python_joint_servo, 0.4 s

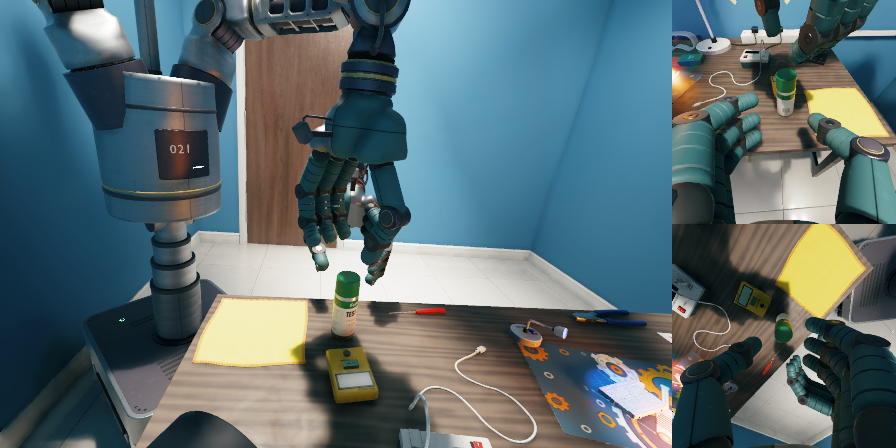R joints -2 68 17 71 -45 56 -133, 804 -3 955, -1 -1 -100, -99 13 1, 73, tips 0 -54 232, 37 48 234, 0 48 234, -37 48 234. L joints 20 71 -8 103 -68 -54 84, 739 91 851, 59 -68 -44, -75 -66 0, 83, tips 0 57 231, 37 -55 234, 0 -55 234, -37 -55 234. Torso joints 244. Camera 1107 -400 1161, -60 72 -34, 74 66 9
right.servo_j([-0.034, 1.180, 0.300, 1.238, -0.790, 0.984, -2.319])
right.gripper.move(0.073)
right.move_thumb(0.000, -0.054, 0.232)
right.move_index(0.037, 0.048, 0.234)
right.move_middle(0.000, 0.048, 0.234)
right.move_ring(-0.037, 0.048, 0.234)
left.servo_j([0.347, 1.232, -0.135, 1.802, -1.190, -0.944, 1.462])
left.gripper.move(0.083)
left.move_thumb(0.000, 0.057, 0.231)
left.move_index(0.037, -0.055, 0.234)
left.move_middle(0.000, -0.055, 0.234)
left.move_ring(-0.037, -0.055, 0.234)
torso.move(0.244)

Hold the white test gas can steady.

right.servo_j([-0.034, 1.204, 0.295, 1.242, -0.812, 0.943, -2.335])
right.move_thumb(0.000, -0.051, 0.232)
right.move_index(0.037, 0.049, 0.234)
right.move_middle(0.000, 0.049, 0.234)
right.move_ring(-0.037, 0.049, 0.234)
left.servo_j([0.361, 1.281, -0.124, 1.740, -1.227, -0.966, 1.484])
left.gripper.move(0.088)
left.move_thumb(0.000, 0.060, 0.232)
left.move_index(0.037, -0.057, 0.234)
left.move_middle(0.000, -0.057, 0.234)
left.move_ring(-0.037, -0.057, 0.234)
